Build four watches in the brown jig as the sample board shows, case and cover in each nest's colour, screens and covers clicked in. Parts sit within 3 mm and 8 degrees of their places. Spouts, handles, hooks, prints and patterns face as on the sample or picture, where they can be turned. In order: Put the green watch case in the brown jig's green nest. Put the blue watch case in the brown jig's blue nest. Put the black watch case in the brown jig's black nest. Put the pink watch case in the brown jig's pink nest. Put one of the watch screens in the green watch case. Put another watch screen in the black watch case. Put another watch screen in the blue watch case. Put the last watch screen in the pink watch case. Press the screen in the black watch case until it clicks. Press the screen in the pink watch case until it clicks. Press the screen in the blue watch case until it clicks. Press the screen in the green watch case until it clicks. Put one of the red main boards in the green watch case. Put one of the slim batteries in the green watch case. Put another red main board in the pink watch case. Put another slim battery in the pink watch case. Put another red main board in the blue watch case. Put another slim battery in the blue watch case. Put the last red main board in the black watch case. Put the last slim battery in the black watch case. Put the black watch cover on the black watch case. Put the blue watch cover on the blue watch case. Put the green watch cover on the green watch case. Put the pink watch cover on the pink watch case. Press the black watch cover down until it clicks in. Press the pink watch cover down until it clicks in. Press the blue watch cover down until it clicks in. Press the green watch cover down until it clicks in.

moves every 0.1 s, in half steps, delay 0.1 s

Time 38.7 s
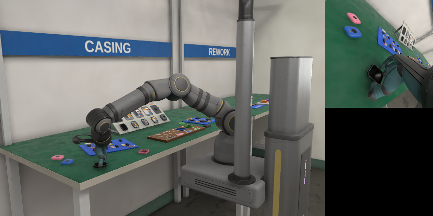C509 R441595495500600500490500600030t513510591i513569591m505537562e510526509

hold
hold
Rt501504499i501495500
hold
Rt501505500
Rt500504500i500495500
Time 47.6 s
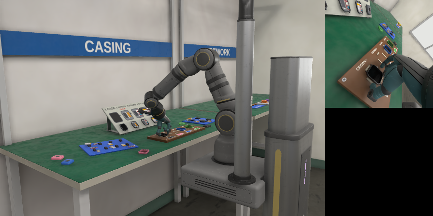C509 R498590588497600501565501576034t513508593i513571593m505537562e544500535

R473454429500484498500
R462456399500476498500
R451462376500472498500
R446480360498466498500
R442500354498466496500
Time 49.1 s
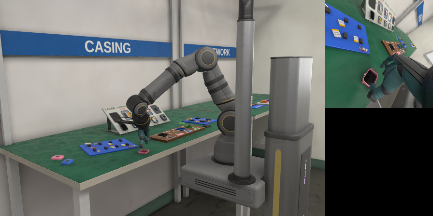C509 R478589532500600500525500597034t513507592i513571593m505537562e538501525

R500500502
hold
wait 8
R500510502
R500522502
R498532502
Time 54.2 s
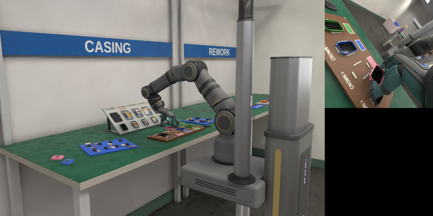C509 R506586597500600500587500450026t513512591i513567591m505537558e532514554

R513512526502520500500
hold
hold
hold
hold
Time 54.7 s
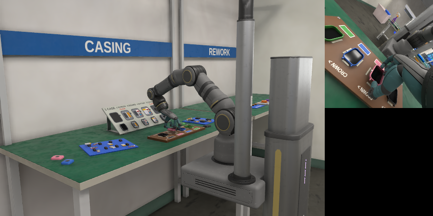C509 R509589604500600501577500436026t513512591i513567591m505537558e533518560

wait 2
R500506500500500502500
R498512498500502502500
R498516498
R500514498
R500510500
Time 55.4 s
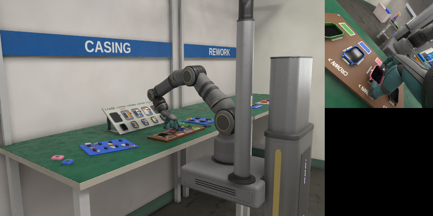C509 R509591603499600501576501435026t513512591i513567591m505537558e533518560

hold
R500504502
hold
hold
hold
R502500500
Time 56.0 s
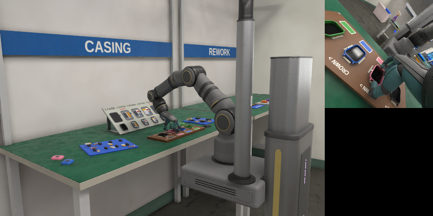C509 R509592603499600501576501435026t513512591i513567591m505537558e532518560

hold
hold
R502500500
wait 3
Rt500501499i500499500
Rt500501500i500500501
Rt500499500i500501500
Rt500498500i500502500
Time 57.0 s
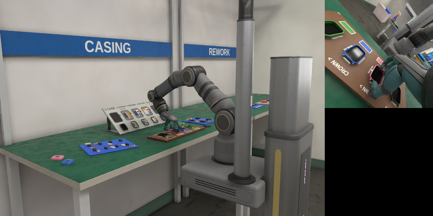C509 R509592603499600501576501435027t513512591i513567591m505537558e533518560

R500500500t499497500i500503500
Rt500497501i500503501
Rt500497502i500503502
Ri500501501
Rt500498501
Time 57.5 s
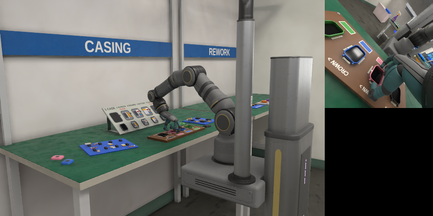C509 R509592603499600501576501435032t513509592i513570592m505537558e533518560

Rt500497501
hold
hold
R500494500t500500499i500499499m500500501
R502484502t500501499m500500503
R506470508500494500500t500502499m500500504
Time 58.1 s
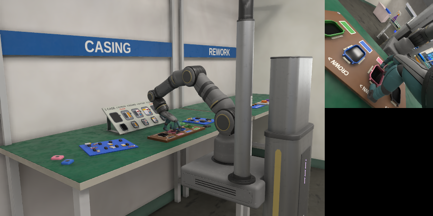C509 R509592603499600501576501435034t513507592i513570592m505537558e533518560

R511460520500486500500i500501500
R524450541500468500500m500500502
R537448565500452500500
R552450592500430500500
R563456612500414498500
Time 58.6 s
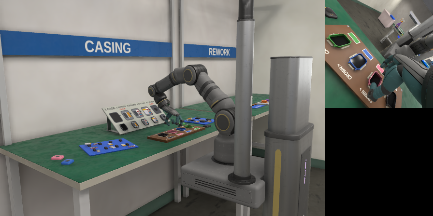C509 R513584610499600500587501450032t513509592i513570592m505536562e534517560

R571470625502402498500
R575482633502396498500
R578492637502394498500
R578498637502394498500
R578508637502392498500e553492520
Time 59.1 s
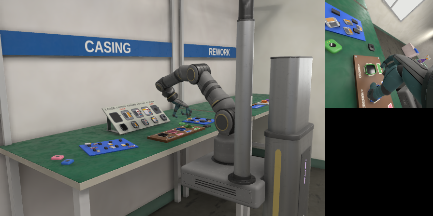C509 R527579636499600500599501516032t513509592i513570592m505536562e540515562

R578516637502392500500
R575526635502394500500
R573532631502398500500
R565534618502408500500
R554534600502422500500
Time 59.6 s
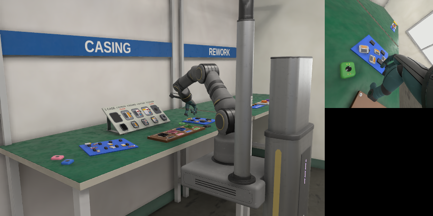C509 R541583663500600499562501578032t513509592i513570592m505536562e552518570

R541528572502444502500
R526520549502462502500
R515510527
R506504512502490502500
R502502504
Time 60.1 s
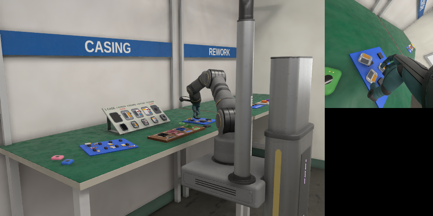C509 R548587676500600499534501594032t513509592i513570592m505536562e558523575

hold
hold
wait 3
R500512500i500499500
R500522502500502500500t500502500i500497500m500500499
R500534502t500502499m500500501
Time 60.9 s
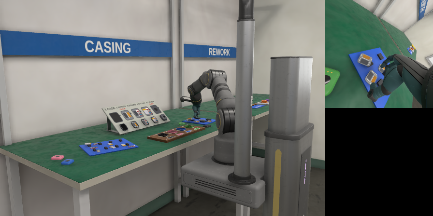C509 R548588676500600500532500595032t513509592i513570592m505536562e559523576

R500534502t500501500i500498500m500500501
R502528502t500502499i500498499m500500499
R500522500i500499500m499500500
Rm499500500
R500506500m500500501
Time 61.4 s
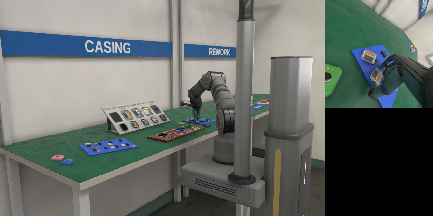C509 R549594676500600500533500594028t513511591i513567591m505536562e558526577

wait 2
Ri500501500
hold
Rt500504500i500495500
hold
Rt501504500
Rt501503500i501495500
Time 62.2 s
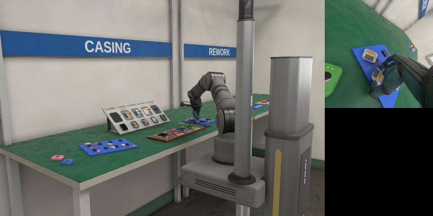C509 R549595677500600500533500594023t513514590i513564591m505536562e558526577

Rt500498500i500499500
Rt500500499i500498500m500500498
Rm500500497
Rt500502500i500497499
Rm500500497
hold
Rm500500498
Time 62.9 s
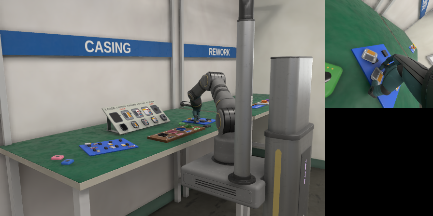C509 R549595676500600500533500594021t513515591i514561591m505537559e558526577

hold
R500500500
R500494500
R498484498
R496468490500492500500
R491454478500482500500
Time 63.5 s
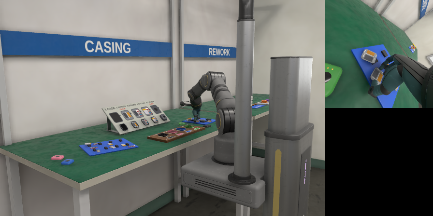C509 R548593676500600500533500594021t513515591i514562591m505537557e558526577

R484446455500464500500
R473444429500444500500
R462454397500420500500
R453470374500402500500e587428412
R448494360500388500500
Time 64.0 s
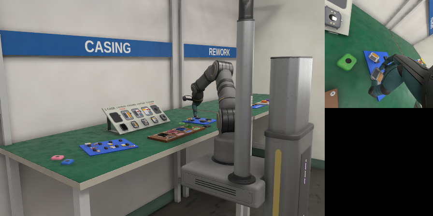C509 R544584664500600500500500600021t513515591i514562591m505537557e564514568

R446512356500386500500
R451522370500396500500
R458524390500412500500
R469520421498434502500
R478514447498454502500
